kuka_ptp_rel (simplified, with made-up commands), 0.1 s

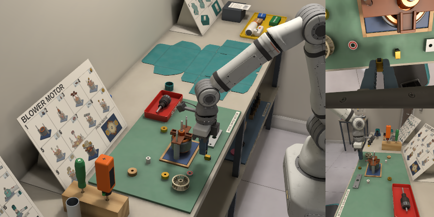R joints -14 11 120 0 49 29, 467 103 82, 0 0 -100, -25 -97 0, 11. Torso joints 344. Camera 421 1345 1067, 12 -82 -55, -99 -14 0

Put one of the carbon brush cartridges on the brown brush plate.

PTP_REL {A1 1.21, A2 -0.58, A3 -3.38, A4 0.01, A5 3.95, A6 -1.23}
GRIP(0.1)
